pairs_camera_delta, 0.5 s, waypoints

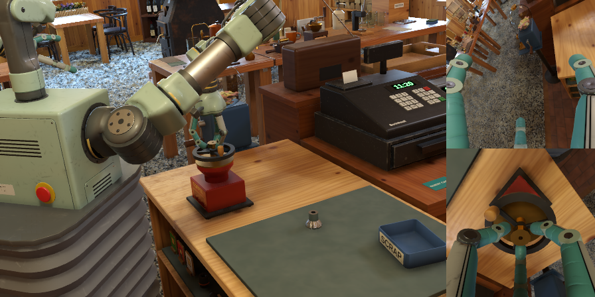R -29 -17 1477, 9 93 36, -62 -23 75, 34, tips 0 -25 147, 21 13 147, -22 13 147. L -483 -245 1542, 60 17 78, 73 29 -62, 142, tips 0 82 147, 71 -41 147, -71 -41 147. Base. Camera 1590, -10 -93 -36

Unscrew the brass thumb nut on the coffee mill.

R: position x=+0 y=+0 z=+0 rotation rx=-0.9 ry=-7.2 rz=-2.8 grip=-23 thumb thumb_x=+0 thumb_y=+7 thumb_z=-1 index index_x=-8 index_y=-5 index_z=-1 middle middle_x=+9 middle_y=-5 middle_z=-1 | L: position x=+0 y=+0 z=+0 | base forward=+0 left=+0 turn_left=+0.0
